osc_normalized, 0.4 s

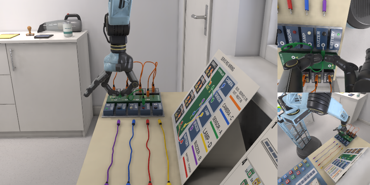R 624 228 60, -2 1 -100, -94 33 2, 3, tips 0 -16 159, 30 126 155, 0 10 161, -30 126 156. Base. Camera 339 -862 463, 30 89 -33, 95 -33 -2

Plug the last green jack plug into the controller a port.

[-0.002, -0.001, -0.026, -0.003, 0.006, 0.000, 1.00, 0.000, 0.000, 0.000, 0.000, 0.000, 0.000, 0.000, 0.000, 0.000, 0.000, 0.000, 0.000, 0.000, 0.000, 0.000]
